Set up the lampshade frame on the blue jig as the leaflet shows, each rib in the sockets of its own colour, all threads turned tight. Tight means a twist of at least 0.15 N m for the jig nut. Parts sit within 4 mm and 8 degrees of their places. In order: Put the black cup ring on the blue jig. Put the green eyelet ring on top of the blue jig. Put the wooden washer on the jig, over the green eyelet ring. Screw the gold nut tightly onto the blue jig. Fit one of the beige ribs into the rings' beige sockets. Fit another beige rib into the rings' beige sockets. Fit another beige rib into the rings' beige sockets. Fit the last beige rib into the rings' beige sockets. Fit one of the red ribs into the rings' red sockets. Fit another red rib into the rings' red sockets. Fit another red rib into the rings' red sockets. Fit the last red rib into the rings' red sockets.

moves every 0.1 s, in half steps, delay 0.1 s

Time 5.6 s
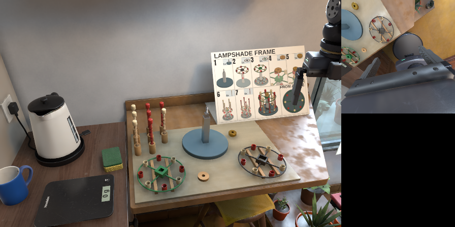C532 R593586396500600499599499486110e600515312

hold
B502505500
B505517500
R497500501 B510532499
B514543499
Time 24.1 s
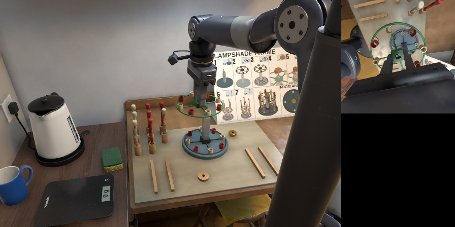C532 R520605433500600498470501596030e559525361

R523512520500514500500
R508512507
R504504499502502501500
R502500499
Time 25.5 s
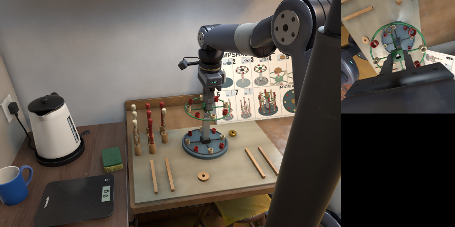C532 R528614441500600500484500599030e559528366

R502522499
R502516499
R502512499
R503506497
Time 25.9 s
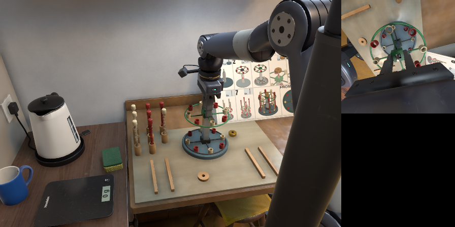C532 R528620441500600500484500599030e558529368

hold
hold
R502502499500500500513
hold
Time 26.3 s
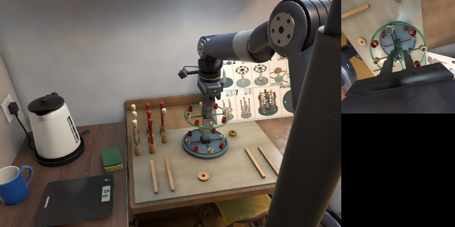C532 R528621441500600500484500599030e558529368

hold
hold
R501486496
R501468496
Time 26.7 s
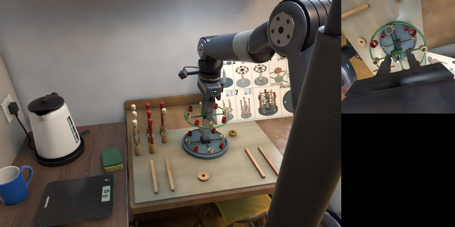C532 R528621441500600500484500599043e558529368

R500452492500496500504
R499442483500490500500
R497450461500484500500
R493472433500478500500
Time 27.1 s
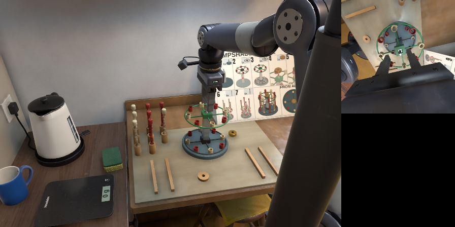C532 R528611438500600500479500598047e559527364

R489498413500476500500
R489516405500478500500
R489532405500480500500
R488546409500480500500
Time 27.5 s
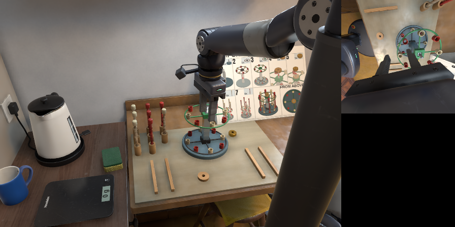C532 R526611423500600500464500593047e562521351

R489558419500478500500
R492572431498476499500
R495580448498478501500
R496586465499480502500
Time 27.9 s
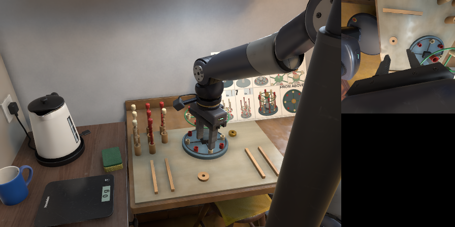C532 R523626403500600500447500585047e562519344

R498578479500482500500
R502562488500486500500
R501540496500492500500
R501524498
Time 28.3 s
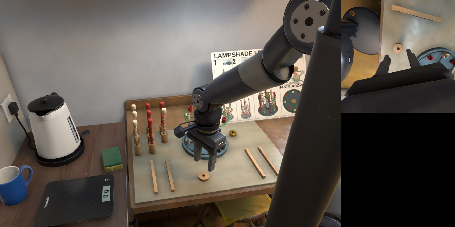C532 R523640399500600500438500579047e558521350

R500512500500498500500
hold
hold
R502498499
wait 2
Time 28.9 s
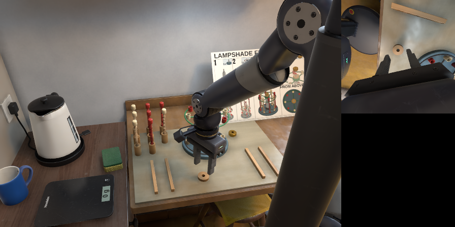C532 R522643399500600500437501577047e556522352

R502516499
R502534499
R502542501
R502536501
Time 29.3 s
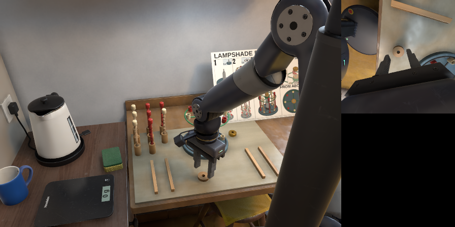C532 R523648399500600500437501577047e555523354

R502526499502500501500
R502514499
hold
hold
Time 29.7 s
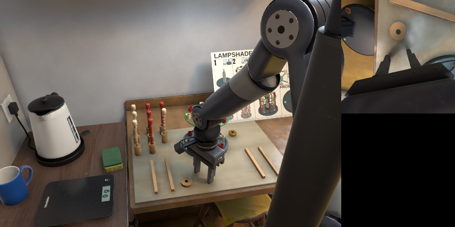C532 R523653399500600500437500577047e552526358

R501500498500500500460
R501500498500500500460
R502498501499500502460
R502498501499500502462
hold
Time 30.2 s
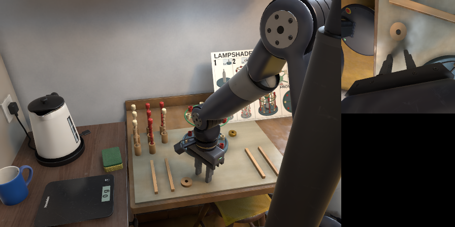C532 R523654399500600500437500577029e552526358

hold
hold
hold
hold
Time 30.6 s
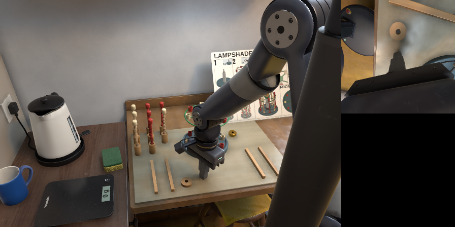C532 R523654399500600500437500577000e552526358

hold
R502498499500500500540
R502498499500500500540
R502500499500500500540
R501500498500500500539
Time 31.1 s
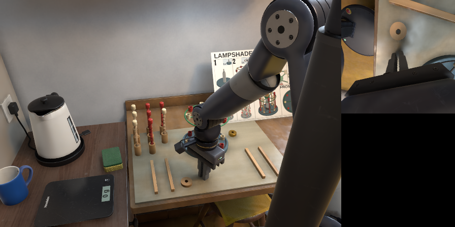C532 R523653399500600500437500577013e552526358

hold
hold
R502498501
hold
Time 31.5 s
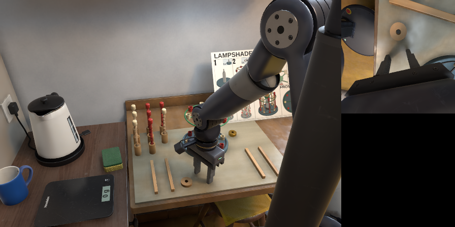C532 R523654399500600500437500577047e552526358

R502490499
R502472499
R502460499
R502460499
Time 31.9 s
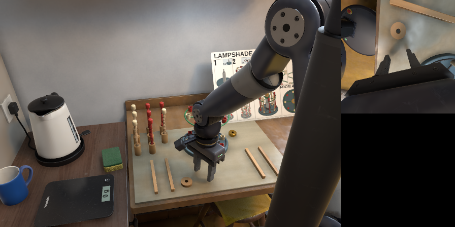C532 R523650399500600500437500577047e553525357

R501468498
R500478500
R502488501
hold
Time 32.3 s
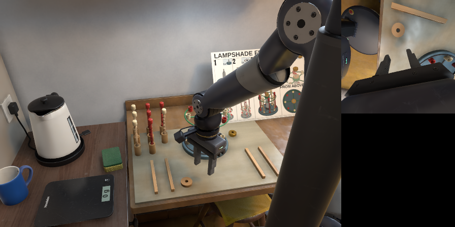C532 R523644399500600500437500577047e556522352

hold
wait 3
R501488498500508500500
R501474498500516500500
R502460499500522500500
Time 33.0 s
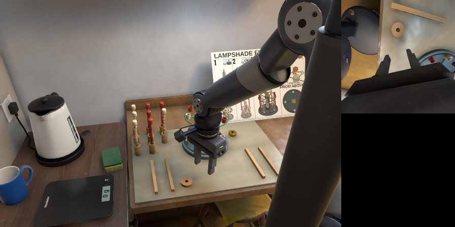C532 R523643399500600500437500578047e557522352

R502450499500528500500
R499446498500534500500
R495450496500536500500
R485460493500534500500
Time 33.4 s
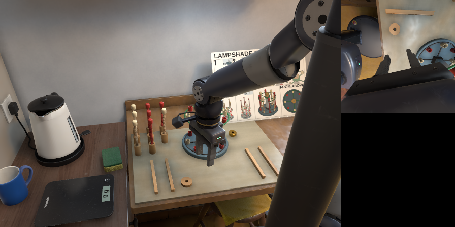C532 R522633399500600500456500590047e560519346

R476470489500534500500
R467486484500534500500
R461500484499534502500
R465516485499534502500
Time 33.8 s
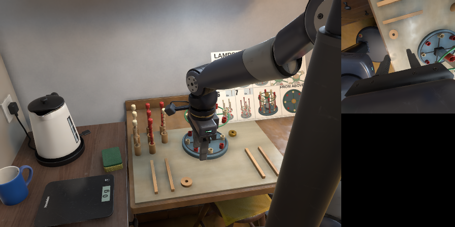C532 R517626397500600500481500598047e561518342

R472526487500534500500
R480534490500536500500
R485540493499536502500
R491544495499534502500
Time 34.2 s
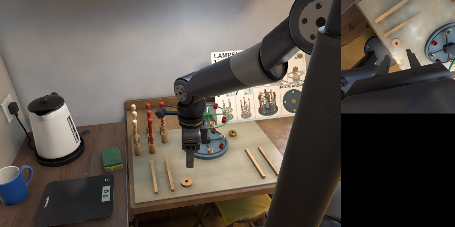C532 R511631394500600501503499600047e556520345

R495544496500532500500
R498536499500526500500
R500526500499518502500
R502518499499510502500
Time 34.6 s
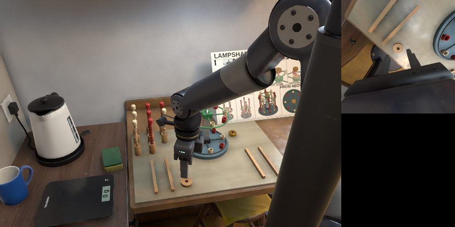C532 R509641394500600500530500595047e551523349

R502508499500506500500
hold
hold
R502500499
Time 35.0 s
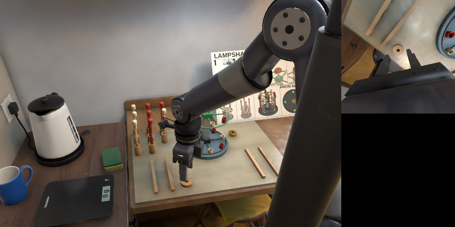C532 R509644394500600500536500593047e550523351

hold
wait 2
R502516499
R502534499
R502538499
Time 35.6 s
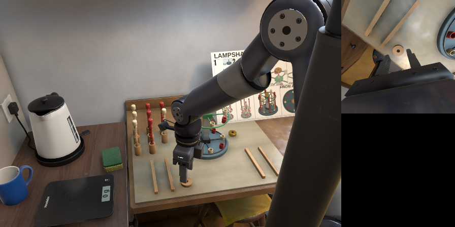C532 R509646393500600500535500594047e549524352

R502534499
R502524499
R502514499
hold
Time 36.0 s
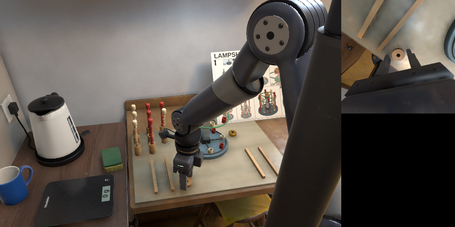C532 R509653393500600500535500594047e546527355

R502500501
R502498501500500500460
R502500501500500500460
R502500499500500500460
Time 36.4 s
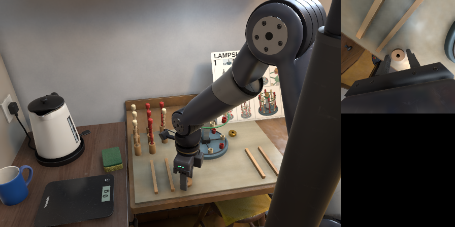C532 R509653393500600500535500594041e545527356

R501498498500500500463
hold
hold
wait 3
R502480499500498500500
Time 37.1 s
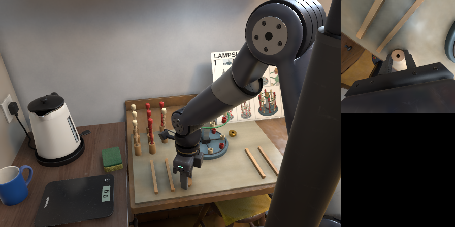C532 R509653393500600500535500594034e545527356

R504456501500494500500
R505430506501486502500
R507414512500476500500
R513408525500470500500
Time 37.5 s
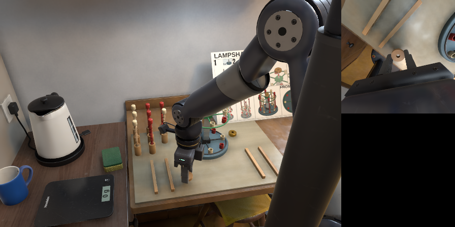C532 R509647394500600500532500595034e550524351

R519410539500468500500
R526420554500466500500
R528430565501466498500
R534442575501468498500
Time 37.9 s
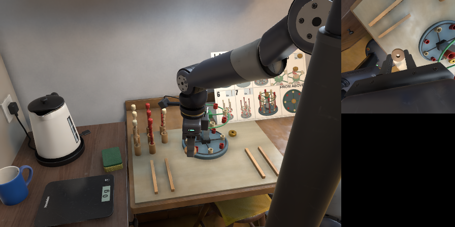C532 R512628401499600500510500599034e558520347

R536450582500470500500
R537460586502472501500
R538464589502472499500
R537468584502472499500
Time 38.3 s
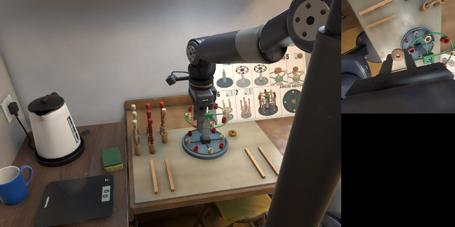C532 R520614420499600500484500599034e560521352

R536472582500472500500
R529482563500476500500
R522492546502482501500
R513498525502488501500
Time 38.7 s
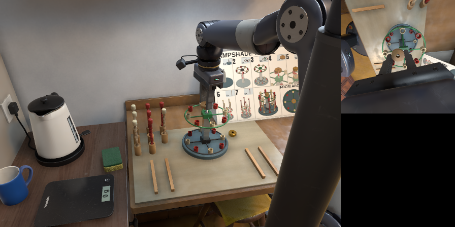C532 R527609437500600499464501593034e560526363

R505502510
R501502502
R502500499
hold
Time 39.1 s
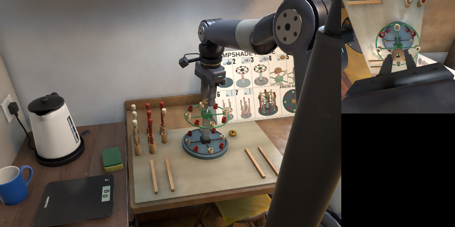C532 R528609441500600500459500591034e560527365

hold
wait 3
R501508498501498498500
R502518499
R502522499
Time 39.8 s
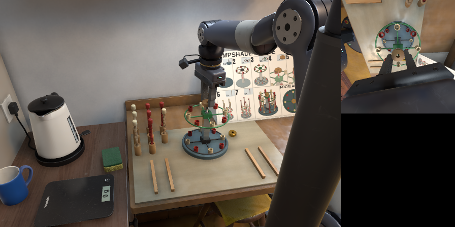C532 R528610441500600500459500591034e559527365

R502522499
R501524498
R501524498
R502518499
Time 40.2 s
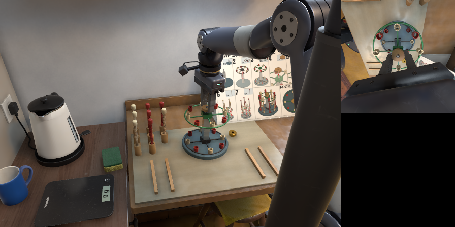C532 R528616441501600500458500591034e559528367

R502512499
hold
hold
R501502498500500500511
R501500498
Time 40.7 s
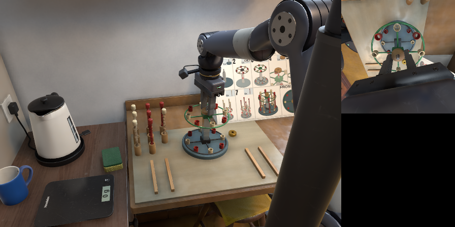C532 R528618441500600500458500591034e559529367

hold
hold
hold
R502484499
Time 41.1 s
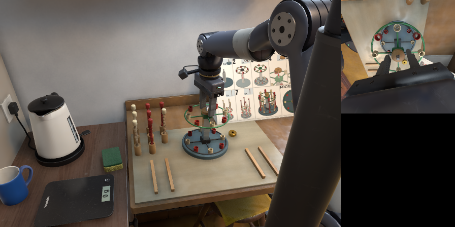C532 R528619441501600500458500591045e558529368

R502464499500500500496
R513452504
R530454511
R556466521
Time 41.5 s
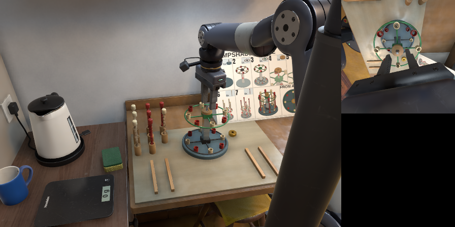C532 R530611442501600500458500591041e559528366

R580482533
R591506538
R586534534
R567562527
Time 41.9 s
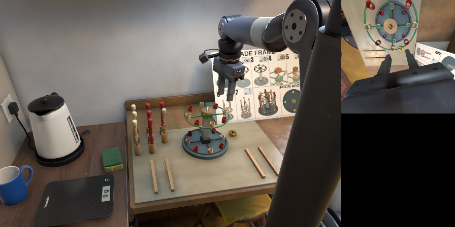C532 R547610450500600500458500591041e565528369

R549584519502500501500
R531596514
R520600508
R511588503
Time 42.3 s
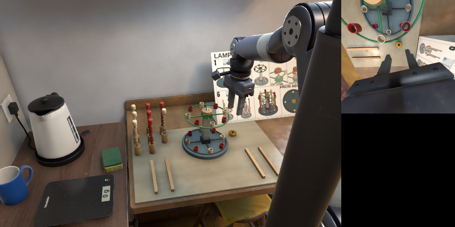C532 R556629454500600500458500591041e568533376

R504568499
R502544499
R502524499
R501510498
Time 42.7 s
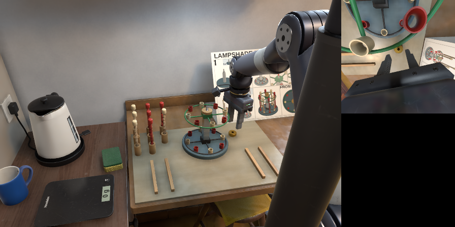C532 R557642454500600500458500591041e568537382

hold
R501498498
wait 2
R500516500
R498536499
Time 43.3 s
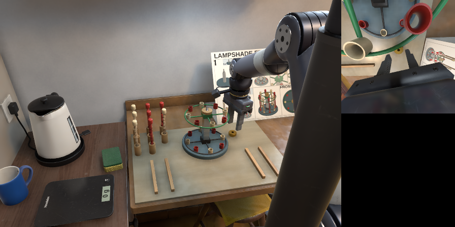C532 R557643454500600500458500591041e568538383

R498542499
R500538500
R500526500
R501514498
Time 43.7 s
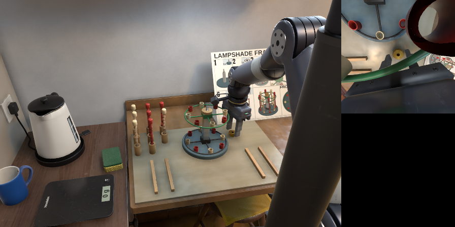C532 R556652454500600500458500591041e567542387

R501504498
hold
R502498499500500500460
hold
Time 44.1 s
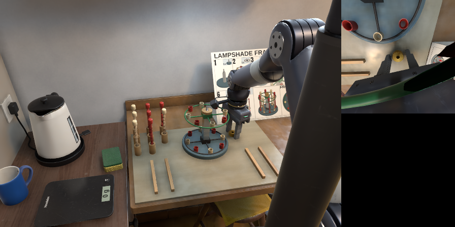C532 R556654454500600500458500591041e567542388

hold
R501498498
hold
hold
R501476498500498500500
